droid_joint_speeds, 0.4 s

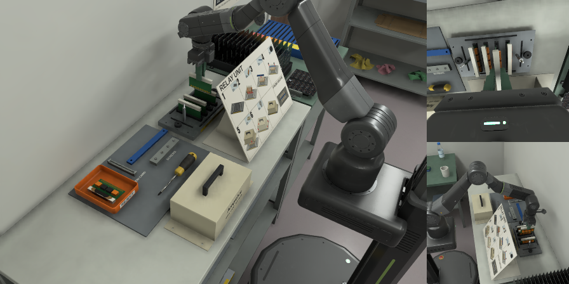R joints 7 55 59 0 67 -6, 681 -139 162, -1 0 -100, -1 -100 0, 11. Torso joints 527. Base. Camera 74 901 934, 34 -66 -68, -87 -50 5

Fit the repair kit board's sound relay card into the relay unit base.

[0.00, 0.11, 0.05, 0.00, -0.16, 0.00, 1.00, 0.000, 0.000, 0.000, 0.000]
